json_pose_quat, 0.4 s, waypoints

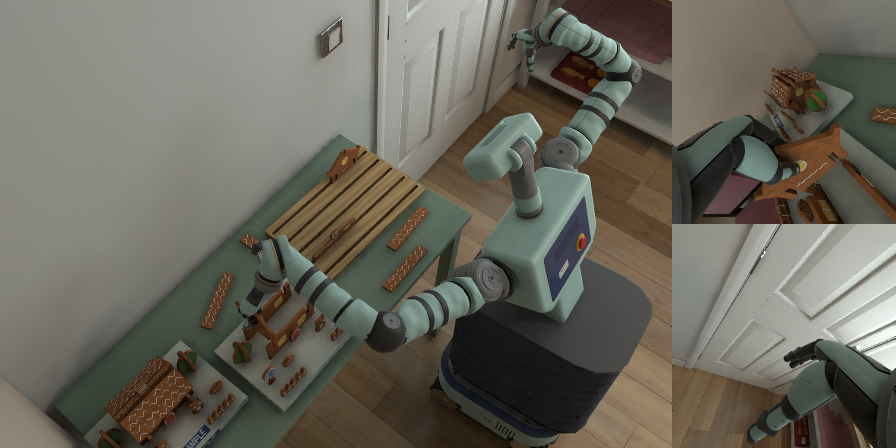R 379 -410 295, 0 0 -100, 87 -50 0, 81, tips 13 -10 103, 18 89 104, 3 90 105. L 532 599 178, 0 0 -100, -8 -100 0, 4, tips 13 -31 105, 18 -46 105, 3 -48 105. Base. Camera -87 1036 1647, 35 -43 -83, -81 -58 -4
{"right": {"position": [0.379, -0.410, 0.295], "rotation": [0.000, -0.866, -0.500, -0.001], "gripper": 0.081, "thumb": [0.013, -0.010, 0.103], "index": [0.018, 0.089, 0.104], "middle": [0.003, 0.090, 0.105]}, "left": {"position": [0.532, 0.599, 0.178], "rotation": [0.000, -0.999, 0.039, 0.002], "gripper": 0.004, "thumb": [0.013, -0.031, 0.105], "index": [0.018, -0.046, 0.105], "middle": [0.003, -0.048, 0.105]}, "base": [0.000, 0.000, 0.000]}

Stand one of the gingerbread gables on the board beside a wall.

{"left": {"position": [0.532, 0.597, 0.155], "rotation": [0.000, -1.000, 0.013, -0.017], "gripper": 0.000, "thumb": [0.014, -0.041, 0.102], "index": [0.017, -0.040, 0.103], "middle": [0.003, -0.044, 0.103]}}
